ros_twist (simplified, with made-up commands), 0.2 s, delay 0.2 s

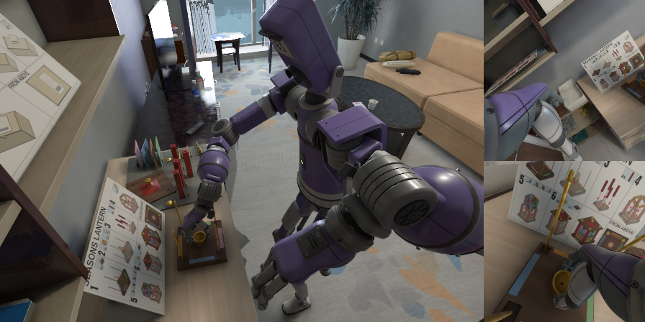R 473 86 52, -18 15 -97, 97 -14 -21, 42, tips 15 17 124, 24 75 125, 7 74 125, -10 41 58. L 300 500 462, 0 0 -100, -100 0 0, 96, tips 15 12 123, 21 -106 124, 4 -106 125, -13 -107 122. Base. Camera 414 689 893, -15 -76 -63, -97 23 -4

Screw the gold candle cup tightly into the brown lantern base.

right_twist: {linear: {x: -0.004, y: -0.001, z: 0.001}, angular: {x: 0.01, y: 0.03, z: -1.30}}
right_gripper: {position: 0.027}
right_thumb: {thumb_x: 0.000, thumb_y: 0.000, thumb_z: 0.000}
right_index: {index_x: 0.000, index_y: 0.000, index_z: 0.000}
right_middle: {middle_x: 0.000, middle_y: 0.000, middle_z: 0.000}
right_ring: {ring_x: 0.000, ring_y: 0.000, ring_z: 0.000}
left_twist: {linear: {x: 0.000, y: 0.000, z: 0.000}, angular: {x: 0.00, y: 0.00, z: 0.00}}
left_gripper: {position: 0.096}
left_thumb: {thumb_x: 0.000, thumb_y: 0.000, thumb_z: 0.000}
left_index: {index_x: 0.000, index_y: 0.000, index_z: 0.000}
left_middle: {middle_x: 0.000, middle_y: 0.000, middle_z: 0.000}
left_ring: {ring_x: 0.000, ring_y: 0.000, ring_z: 0.000}
cmd_vel: {linear: {x: 0.000, y: 0.000}, angular: {z: 0.00}}
